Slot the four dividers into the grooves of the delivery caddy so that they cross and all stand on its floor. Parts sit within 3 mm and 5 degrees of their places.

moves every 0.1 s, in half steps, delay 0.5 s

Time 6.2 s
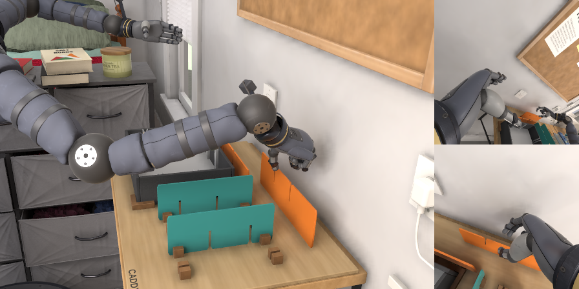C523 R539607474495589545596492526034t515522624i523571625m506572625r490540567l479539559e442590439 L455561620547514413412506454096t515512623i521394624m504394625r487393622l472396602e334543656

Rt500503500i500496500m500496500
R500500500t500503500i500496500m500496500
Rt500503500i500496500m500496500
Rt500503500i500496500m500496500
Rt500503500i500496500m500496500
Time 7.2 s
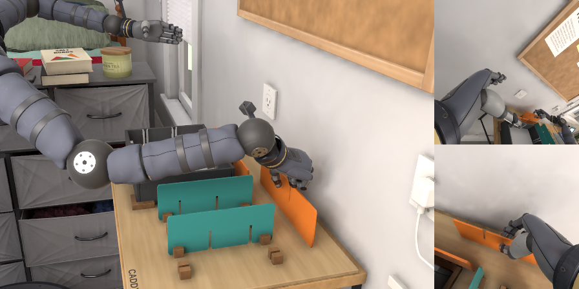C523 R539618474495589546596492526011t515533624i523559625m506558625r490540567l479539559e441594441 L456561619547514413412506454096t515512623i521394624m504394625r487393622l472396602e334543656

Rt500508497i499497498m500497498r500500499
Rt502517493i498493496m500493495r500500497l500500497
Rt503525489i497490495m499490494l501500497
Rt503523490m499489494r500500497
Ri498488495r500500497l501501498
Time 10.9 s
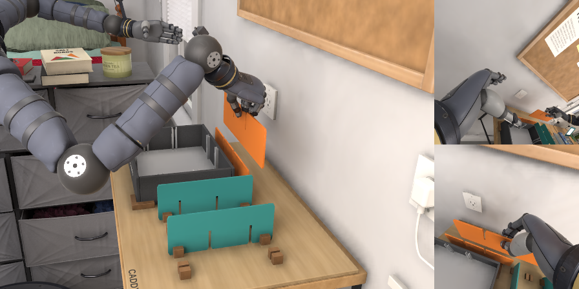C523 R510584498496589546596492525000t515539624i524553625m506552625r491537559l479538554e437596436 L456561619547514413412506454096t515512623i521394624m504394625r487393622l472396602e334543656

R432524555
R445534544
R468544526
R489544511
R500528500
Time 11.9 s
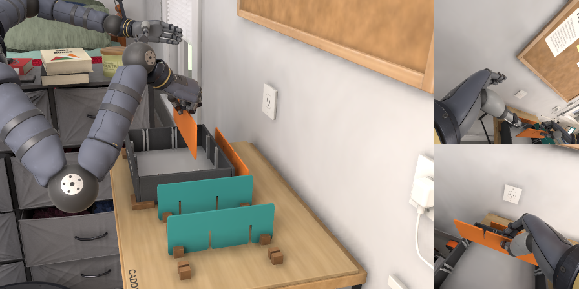C523 R478596524495589546596492525000t515539624i524553625m506552625r491537559l479538554e429608441 L456561620547514413412506454096t515512623i521394624m504394625r487393622l472396602e334543656

R498516502
R498522502498500498500
R498520504
R500514504
R500514502502500502500
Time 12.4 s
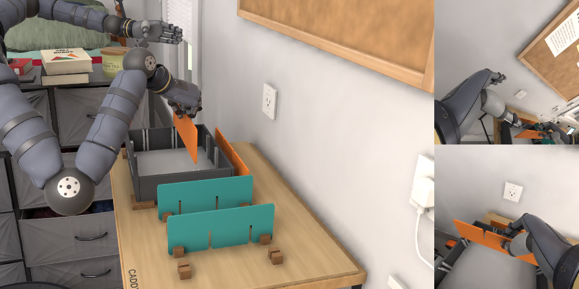C523 R478597524497590544596491526000t515539624i524553625m506552625r491537559l479538554e428609441 L456561619547514413412506454096t515512623i521394624m504394625r487393622l472396602e334543656

R500516498504500502500
R500518494506500500500
R500522494506500500500
R500514496
R500504498502500500500
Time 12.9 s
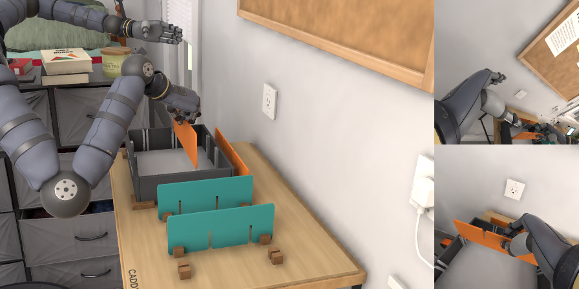C523 R478602525498590543596490526000t515539624i524553625m506552625r491537559l479538554e426610441 L455561619547514413412506454096t515512623i521394624m504394625r487393622l472396602e334543656

hold
hold
R502520500
R502540498502500500500
R500546498
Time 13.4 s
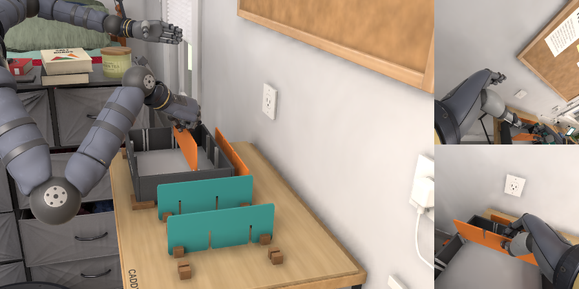C523 R478606524497588546596490525000t515539624i523553625m506552625r491537559l479538554e422612438 L455561619547514413412506454096t515512623i521394624m504394625r487393622l472396602e334543656

R500540500
R500530500
R500520500
R500510500
hold
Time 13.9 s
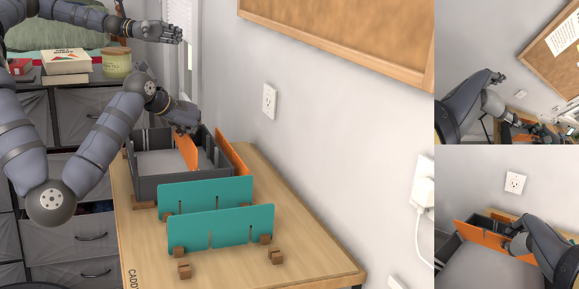C523 R479611524497588547596490525000t515539624i523553625m506552625r491537559l479538554e418615437 L455561620547514413412506454096t515512623i521394624m504394625r487393622l472396602e334543656

hold
Rt501511496i499494498m500494497
Rt500499500i500499500m500499500
Rt500499500i500501500m500501500
Rt500498500i500504500m500503500
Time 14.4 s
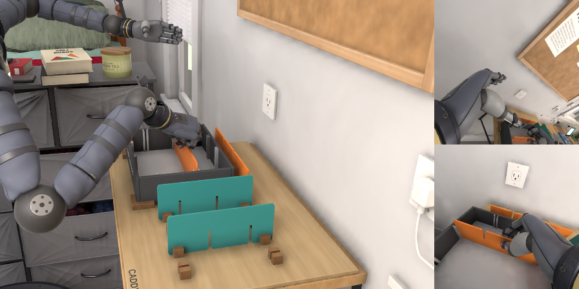C523 R479617524497588548596490525000t515539624i523553625m506552625r491537559l479538554e415616436 L455561619547514413412506454096t515512623i521394624m504394625r487393622l472396602e334543656

Rt500497500i500505501m500504500
Rt500492500i500509500m500510500r500500501l500500501
Rt500484500i500515500m500517500r500500502l500500503
Rt500478500i500518500m500519500r500502504
Rt500476501i500522501m500520501r500501503
Rt500474500i500524500m500522501l500501503
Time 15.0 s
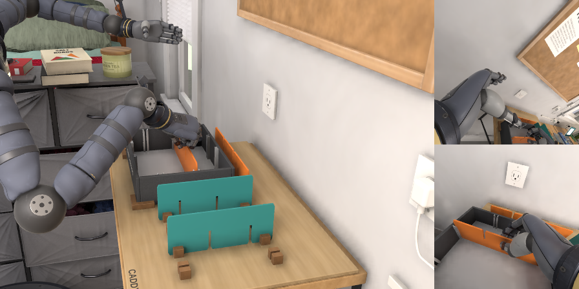C523 R479617524497588548596490525005t515536624i524557625m506555625r491537559l479538554e415616436 L456561620547514413412506454096t515512623i521394624m504394625r487393622l472396602e334543656

Rt500474499i500525500m500525501r499501502
Ri500517499m500520500r499501502
Rm500514499r499501503
Ri500505499r500502503l500500501
Rr500502503
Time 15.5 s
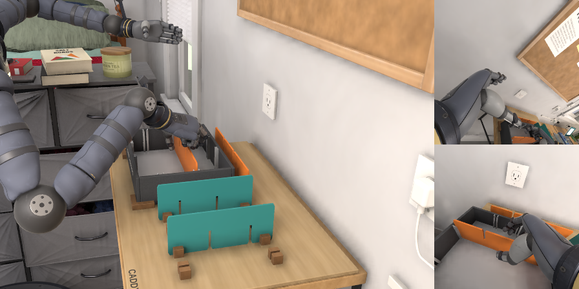C523 R479617524497588548596490525056t515509625i524581626m506580626r491538563l479538557e415616436 L455561619547514413412506454096t515512623i521394624m504394625r487393622l472396602e334543656

Rt500507502i500498501m500498500
Rt500515502i500489501m500489500r500500501
R500500500t500515501i500489500m500489500r500499500
Rt500510500i500490500m500489500
R500498500t500508499i500491499m500488499
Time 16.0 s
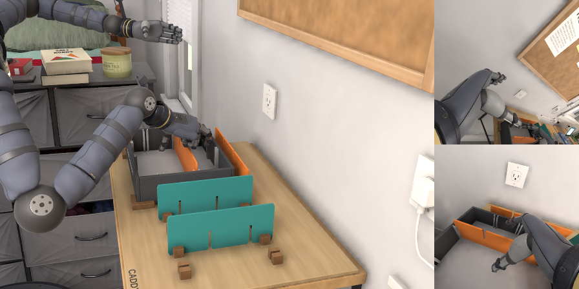C523 R479617524497588547596490525096t515488623i524604625m506606625r490540566l479539560e415616436 L455561619547514413412506454096t515512623i521394624m504394625r487393622l472396602e334543656

R500496500t500511500i500489500m500488500
R500492500t500513500i500489500m500488500
R500470500t500511500i500488500m500488500
R500442500500498502500t500509500i500490500m500489500
R506438502490496503500t500503499i500497499m500497499r500501499l500500499
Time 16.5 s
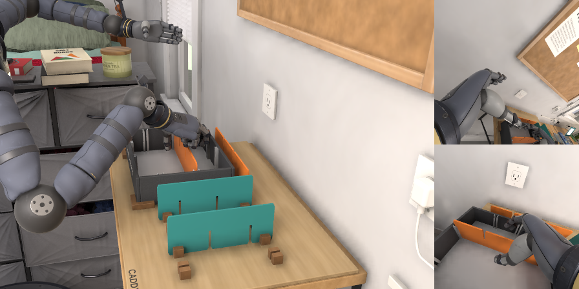C523 R479617524497588547596490525069t515505625i524589626m506591625r490540566l479539560e415616436 L456561620547514413412506454096t515512623i521394624m504394625r487393622l472396602e334543656

R516450503475494506500t500499500i500498500m500499500r500501500l500501500
R526466500467494510500t500501500i500498500m500498500
R532476498467492510500t500512498i499493499m500493499r500500498l501500499
R536484499467492510500t500501500i500499500m501500500r500499500l501500500
R538488499465492509500t500499500m500500501
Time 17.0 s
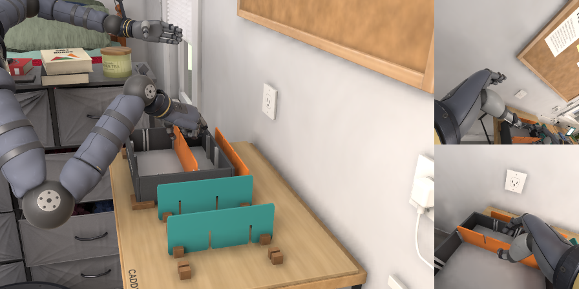C523 R479607524495589545596491527037t515521624i524573625m506574625r490540566l479539560e422612438 L455561619547514413412506454096t515512623i521394624m504394625r487393622l472396602e334543656

R538492499465492509500m500501501r500500501l500500501
R538494501465492509500
R540498501465494509500
R540500501465494509500e537448541
R538502499465492509500e535440535
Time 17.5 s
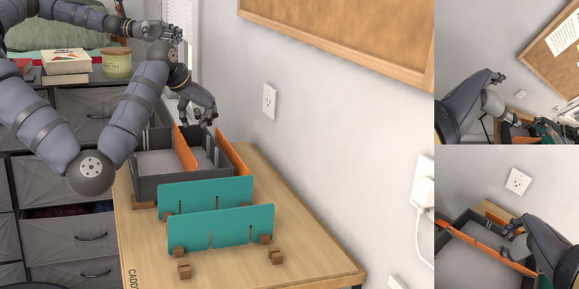C523 R487601522485598515594509533033t515523624i524571625m507572625r490540566l479539559e441599449 L455561619547514413412506454096t515512623i521394624m504394625r487393622l472396602e334543656

R538504497465492509500e529446538
R538506497467492510500e523456546
R538508499467492510500e518460552
R536512501465492509500
R534518501465492507500
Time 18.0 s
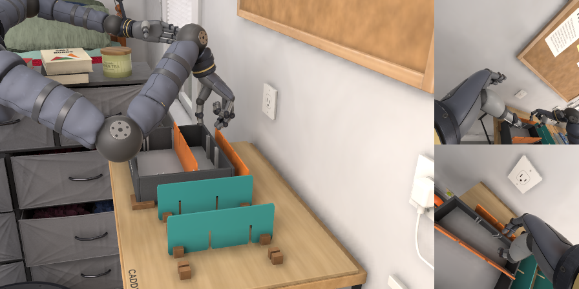C523 R497601521475595481589530533034t515522624i524571625m506571625r490540566l479539560e452584460 L456561620547514413412506454096t515512623i521394624m504394625r487393622l472396602e334543656

R530520500469492508500
R524522498473494508500
R514522499477496506500
R508520501482496503500
R504514500488496501500
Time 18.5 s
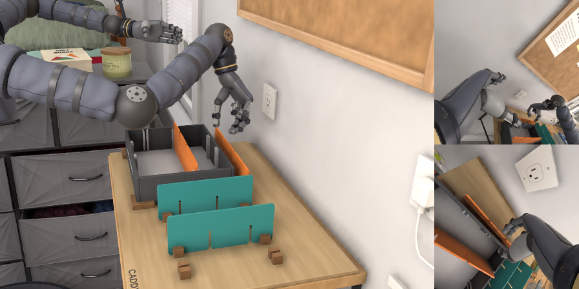C523 R507603520469581451583548527034t515522624i524571625m506571625r490540566l479539560e457573475 L456561620547514413412506454096t515512623i521394624m504394625r487393622l472396602e334543656

hold
hold
R498518500t500502500i500498500m500497500
R496540500502500498500t500505500i500495500m500495500
R496546500m500495500
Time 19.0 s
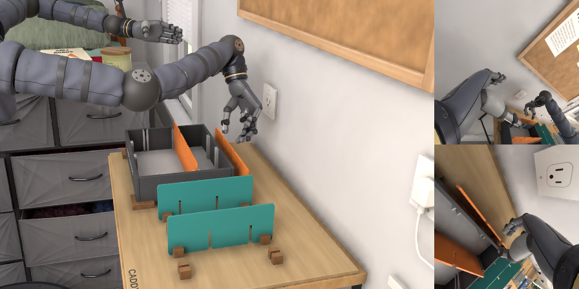C523 R511608519468568434580557520034t515522624i524571625m506571625r490540566l479539560e456570486 L456561620547514413412506454096t515512623i521394624m504394625r487393622l472396602e334543656

R496542500t500504500i500495500m500495500
R496530498t500503500i500495500m500495500
R496518498500498498500t500503500i500495500m500495500
R500506500503500484500t500503500i500495500m500494500
R502502500508500469500t500499500i500495500m500494500
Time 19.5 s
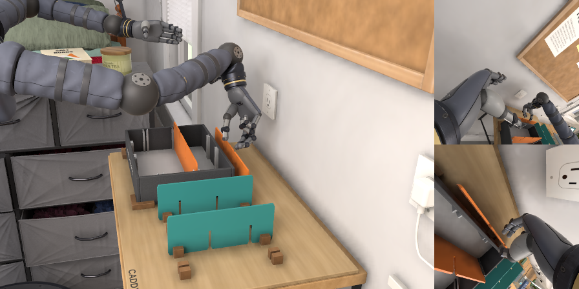C523 R511615519468569435580556521026t515526624i524567625m506567626r490540566l479539560e455573485 L456561620547514413412506454096t515512623i521394624m504394625r487393622l472396602e334543656

R504502498511500463500i500495500m500494500
R504504498511500463500i500495500m500494500
R504508498509500463500i500494500m500494500
R504510496509500465500i500494500e493518455
R504512494508500477500t505509499i499498499m500498499
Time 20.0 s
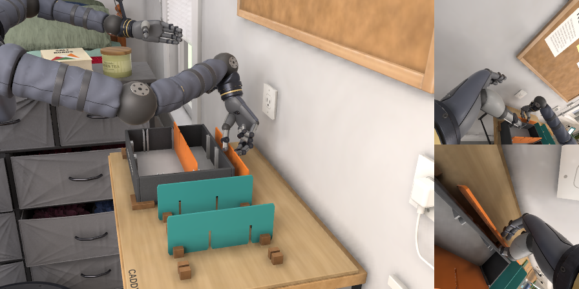C523 R511619519477574436586546522018t513526625i524560626m506558626r490540566l479539560e455578480 L455561620547514413412506454096t515512623i521394624m504394625r487393622l472396602e334543656

Rt506519497i498496498m500495497r500500498l500500498
Rt505525494i498492496m499491495r500500497l500500497
Rt503525491i498490495m499489494r500500497l501500497
Rt503520493r500500497l501501497
Ri498491496m500489494r500500497
